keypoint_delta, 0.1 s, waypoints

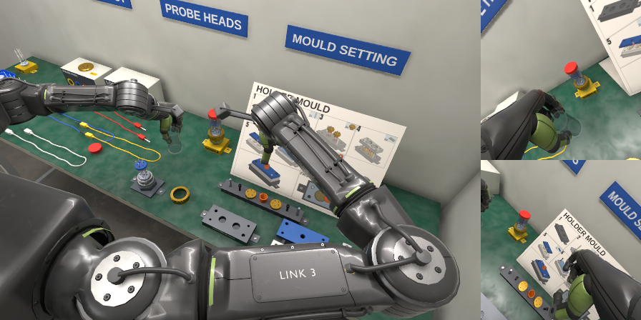R 76 514 505, 0 100 0, 26 0 97, 28, tips 16 17 106, 16 76 108, 6 44 74, -10 41 66, -21 39 59. L -193 596 653, 0 100 0, -31 0 -95, 34, tips 15 -23 124, 21 -72 125, 4 -72 125, -12 -67 122, -28 -69 109. Camera 738, 1 73 68, 100 -2 0

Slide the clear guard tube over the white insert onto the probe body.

R501500500498500496500500504t499500500i500500500m500500500r500500499l500500500 L478471477502500513493500486t501491498i501506500m500502500r500500500l500499500
